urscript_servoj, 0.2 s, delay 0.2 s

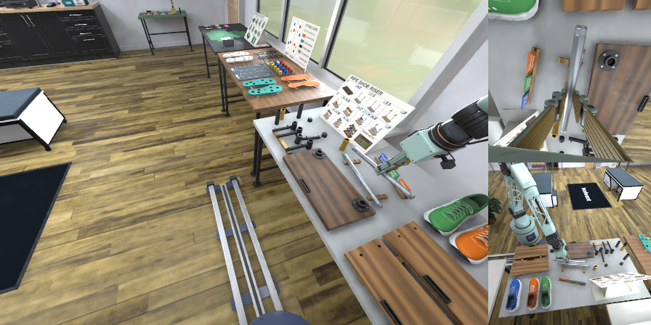R joints -1 35 113 33 24 -78, 789 87 144, 19 22 -96, -77 64 0, 20. Torso joints 23. Base. Head 37 48. Camera 43 258 731, 53 41 -74, 61 -80 0
servoj([-0.0161, 0.6023, 1.9759, 0.5689, 0.4223, -1.3611])
rq_move(226)
set_torso([0.023])
set_base([0.000, 0.000, 0.0000])
set_head([0.6508, 0.8363])

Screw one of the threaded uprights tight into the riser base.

servoj([-0.1100, 0.5411, 1.9084, 0.0676, 0.6599, -0.8827])
rq_move(255)
set_base([0.000, 0.000, 0.0004])
set_head([0.6493, 0.8365])
